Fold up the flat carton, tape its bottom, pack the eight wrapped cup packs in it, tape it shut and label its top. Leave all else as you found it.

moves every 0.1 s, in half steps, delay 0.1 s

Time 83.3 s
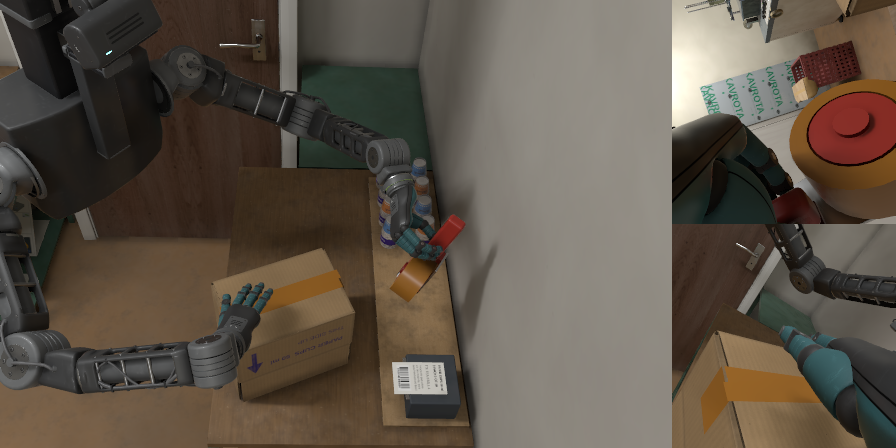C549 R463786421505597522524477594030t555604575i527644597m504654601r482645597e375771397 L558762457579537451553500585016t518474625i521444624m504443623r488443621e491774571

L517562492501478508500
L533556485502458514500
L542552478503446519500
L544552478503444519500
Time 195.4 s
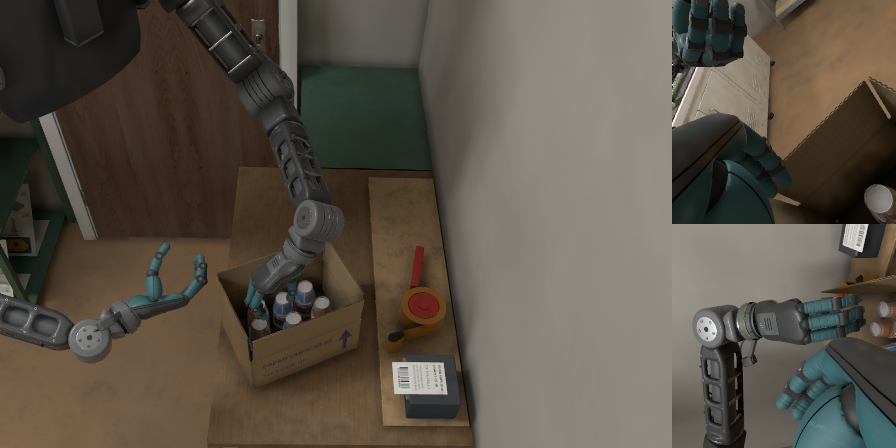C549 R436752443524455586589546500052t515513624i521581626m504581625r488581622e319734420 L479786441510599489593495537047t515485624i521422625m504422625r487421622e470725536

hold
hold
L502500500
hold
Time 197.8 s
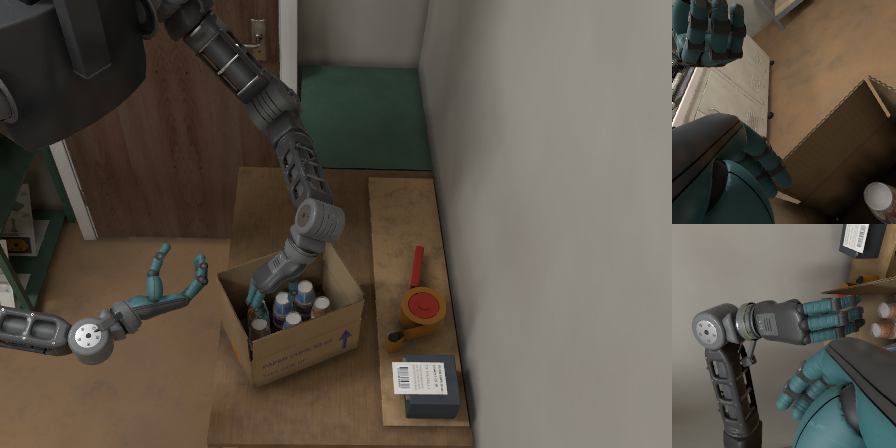C549 R436752443524455586589546500052t515513624i521581626m504581625r488581622e315746414 L479786441510599489593494537047t515485624i521422625m504422625r487421622e474740538

Re494528485 Le510532499
Re494528485 L502498500e510532497
Re496528485 Le510532497
Re496528485 Le508532497
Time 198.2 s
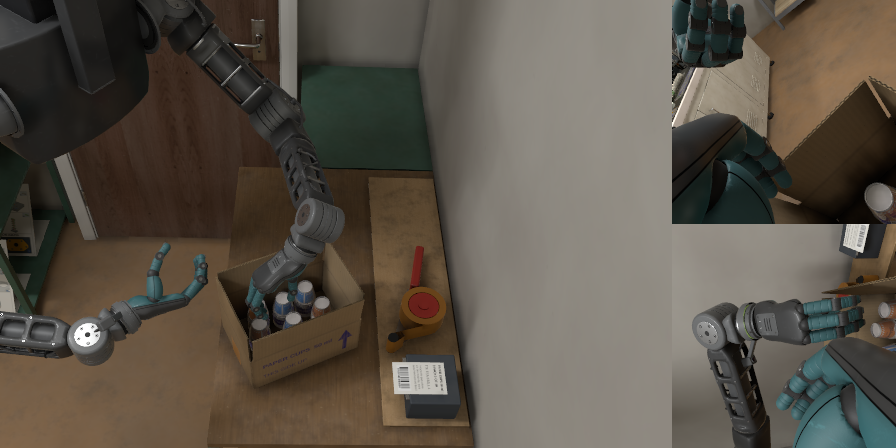C549 R436752443524455586589546500052t515513624i521581626m504581625r488581622e313751411 L479786441510599489593495537047t515485624i521422625m504422625r487421622e476747538

Re496528485 Le509532495
Re498528486 Le509532495
Re498528486 L500500498e509530495
R502500500e498526486 Le509530493
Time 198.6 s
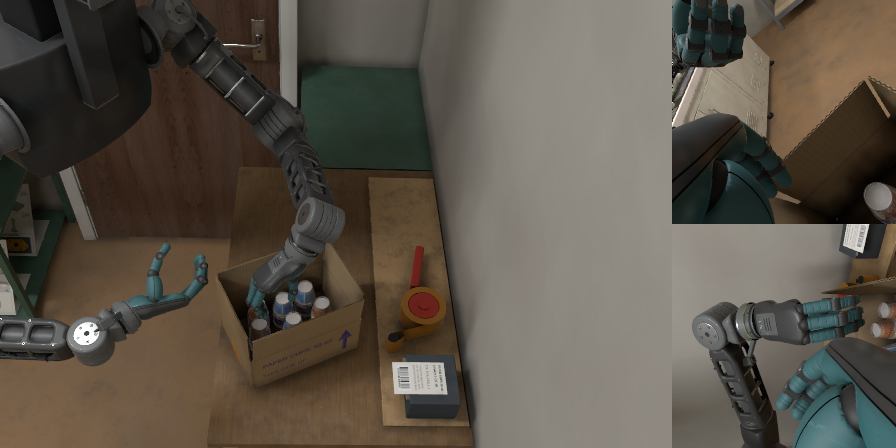C549 R436752443524455586589547500052t515513624i521581626m504581625r488581622e313757408 L479786441510599489593494537047t515485624i521422625m504422625r487421622e478753537

Re498526486 Le509530493
Re498526486 Le507530493
Re498524486 Le507528493
Re500524486 Le507526493
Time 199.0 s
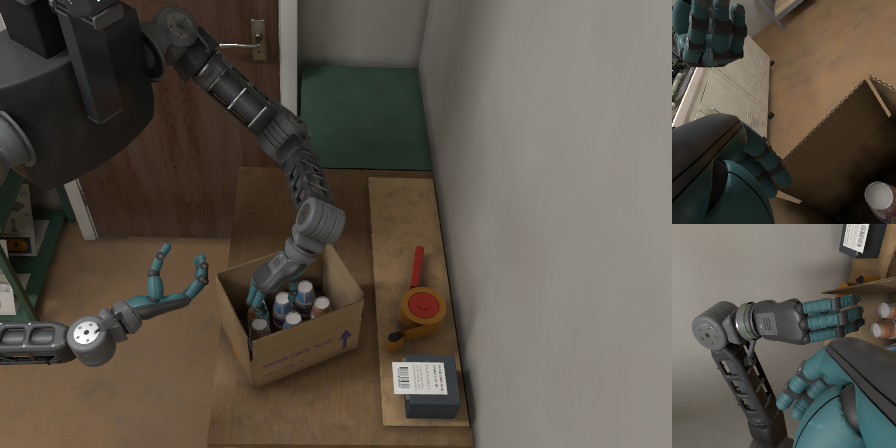C549 R437752443524455586589547500052t515513624i521581626m504581625r488581622e312762405 L479786441510599489593494537047t515485624i521422625m504422625r487421622e479759536

Re500524486 Le507526493
Re500524486 Le507526493
R500498500e500524486 Le507526493
Re500524486 Le507526493
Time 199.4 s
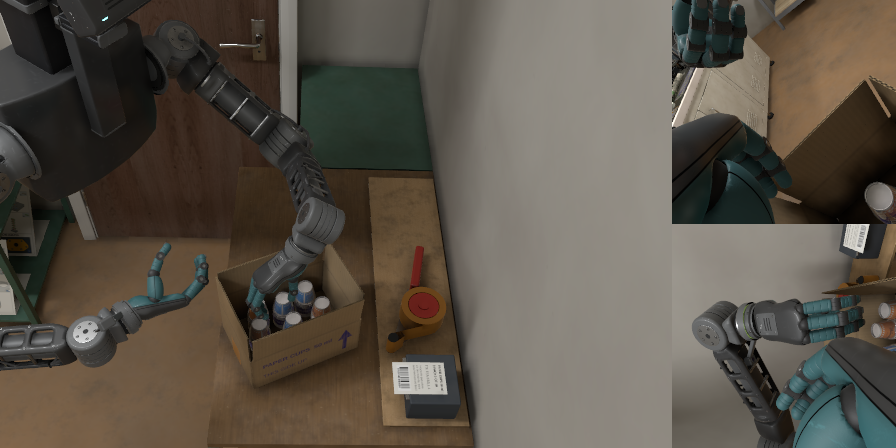C549 R437752443524455586588547500052t515513624i521581626m504581625r488581622e312767402 L479786441510599489593494537047t515485624i521422625m504422625r487421622e481765534

Re502526486 Le507526491
Re502526486 Le507526491
Re502526486 Le505526491
Re504524486 Le505526491
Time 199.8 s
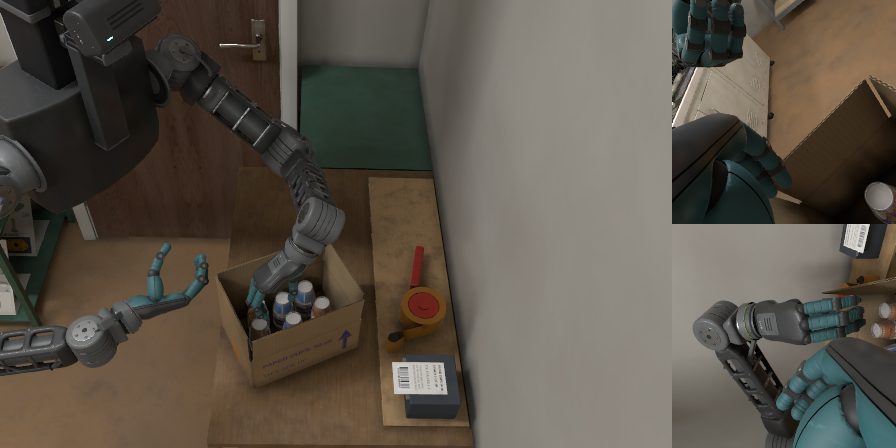C549 R436752443524455586588547500052t515513624i521581626m504581625r488581622e313772399 L479786441510599489593494537047t515485624i521422625m504422625r487421622e482770533

R500500498e504524486 Le506524489
Re504524486 Le506524489
Re504524488 Le505522491
Re503520490 Le505518493
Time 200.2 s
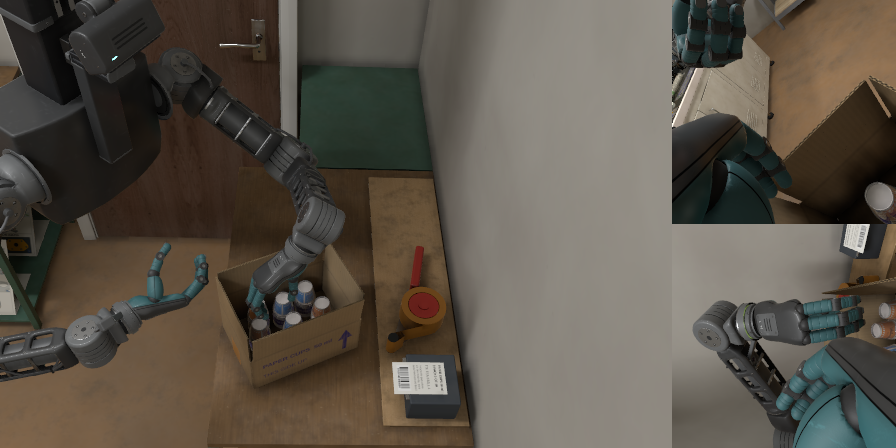C549 R436752443523455586588547500052t515513624i521581626m504581625r488581622e313777396 L479786441510599489593494537047t515485624i521422625m504422625r487421622e484775530

Re503516492 Le503514492
Re503514494 Le503514494
R500502500e503514494 L500502500e503512494
Re503512494 Le503512496
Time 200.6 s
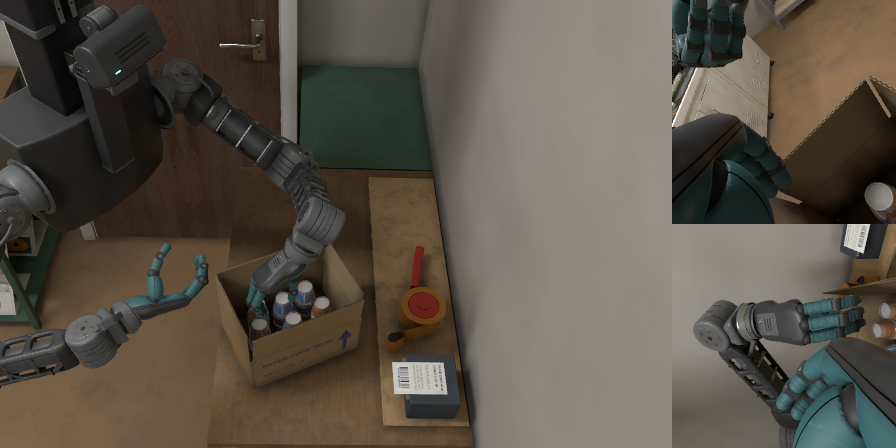C549 R436752443524455586588547500052t515513624i521581626m504581625r488581622e314780394 L479786441510599489593494537047t515485624i521422625m504422625r487421622e484779529

Re503510496 Le501510496
Re503510496 Le501508496
hold
R500502500e500506498 Le500506498
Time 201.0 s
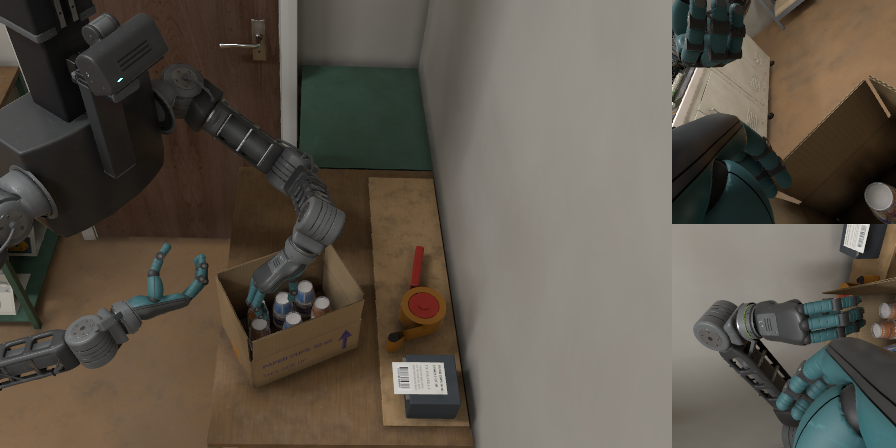C549 R436752443523455586588547500052t515513624i521581626m504581625r488581622e315782393 L479786441510599489593494537047t515485624i521422625m504422625r487421622e485780528

hold
hold
hold
hold
